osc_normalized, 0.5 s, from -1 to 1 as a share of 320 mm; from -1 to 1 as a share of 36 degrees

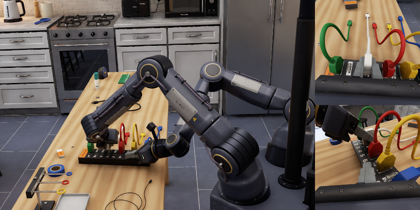R 523 218 44, 89 25 -38, 27 -96 -1, 0. L 623 232 69, 44 -60 -67, -81 -59 -1, 14. Base. Camera -547 1116 803, 66 -65 -37, -72 -70 -4

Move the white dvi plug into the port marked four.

[-0.001, -0.001, 0.001, 0.000, 0.000, 0.000, 1.00, 0.000, -0.006, -0.065, 0.000, 0.000, 0.000, 1.00, 0.000, 0.000, 0.000]
